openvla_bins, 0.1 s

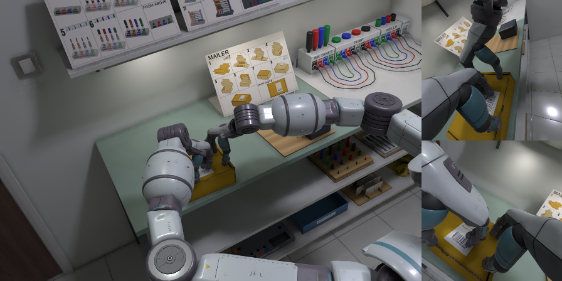R 28 57 1440, -4 81 58, -56 -50 66, 60, tips 21 18 153, 30 98 154, 6 99 154. L -33 113 1384, 7 82 57, -41 54 -73, 60, tips 21 -18 153, 30 -98 154, 6 -98 154. Base. Camera 1879, -11 -76 -64

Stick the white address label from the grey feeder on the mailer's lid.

128 128 128 128 128 128 133 128 128 128 128 128 128 128 128 128 124 123 134 128 128 128 130 128 128 128 128 128 128 128 128 128 128 128 128
